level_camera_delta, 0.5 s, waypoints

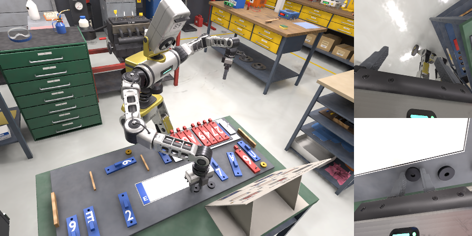R 142 835 549, 0 100 0, 89 1 46, 33. L 374 675 1319, 0 100 0, -32 0 -95, 110. Base. Camera 860, 4 63 77, 100 -7 0

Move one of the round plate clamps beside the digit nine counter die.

R453436514499500500467 L500500500501501499500 B500500500
